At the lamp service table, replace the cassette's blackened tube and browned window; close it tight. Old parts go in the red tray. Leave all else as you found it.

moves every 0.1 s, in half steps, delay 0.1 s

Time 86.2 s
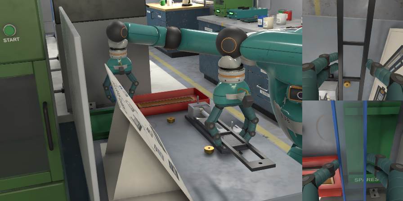C520 R473613570498600506403499476049t500467645i512533646m488533646e519572622 L546609457500600501403500475050t500533645i512467646m488467646e617558435

R618476449495500498500
R619478449495500498500
R619478449496500495500
R619478447496498495500
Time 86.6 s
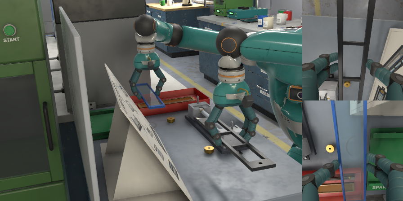C520 R498609559498600503403499476049t500467645i512533646m488533646e521569626 L546609457500600501403500475050t500533645i512467646m488467646e617558435

R619476447
R619476449495500498500
R619476447494500496500e488484453
R617482448e486486441
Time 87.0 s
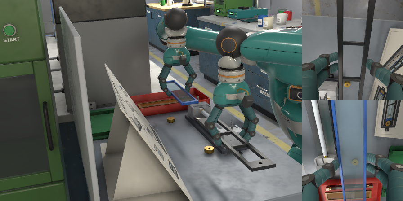C520 R523604548499600500403499475049t500467645i512533646m488533646e519568620 L546609457500600500403500475050t500533645i512467646m488467646e617558435

R606512452497500497500
R591544459497500497500
R568564471
R544564481
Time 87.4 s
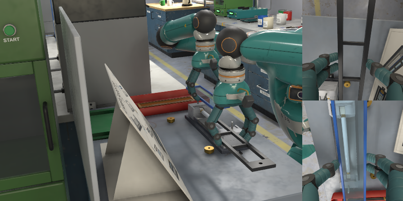C520 R544608538500600498403499475049t500467645i512533646m488533646e516568608 L546609457500600500403500474050t500533645i512467646m488467646e617558435

R522550491497500499500
R507536497
R500524500
R498516501
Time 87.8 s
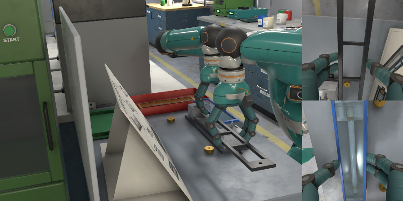C520 R548618536500600497403500475049t500467645i512533646m488533646e515573604 L546609457500600500403500475050t500533645i512467646m488467646e617558435

R500508500
R500502500
hold
hold
hold
